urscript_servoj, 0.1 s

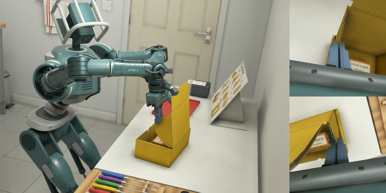R joints 124 34 -117 88 111 -80 53, 529 -186 992, 16 -1 -99, -10 -99 -1, 2. L joints 102 22 -92 110 51 -87 90, 533 31 987, 76 1 -65, 2 -100 1, 2. Torso joints 292. Base. Camera 930 -1521 1609, -31 88 -35, 93 36 9
servoj([2.1687, 0.5935, -2.0380, 1.5325, 1.9382, -1.3949, 0.9202]) # right
rq_move(250) # right
servoj([1.7719, 0.3882, -1.6091, 1.9125, 0.8911, -1.5231, 1.5731]) # left
rq_move(251) # left
set_torso([0.292])
set_base([0.000, 0.000, 0.0000])

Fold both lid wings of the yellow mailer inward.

servoj([2.2451, 0.6835, -2.1103, 1.8190, 1.7388, -1.2134, 1.1707]) # right
rq_move(255) # right
servoj([1.7498, 0.3583, -1.7359, 2.0388, 0.6418, -1.6033, 1.7893]) # left
rq_move(255) # left
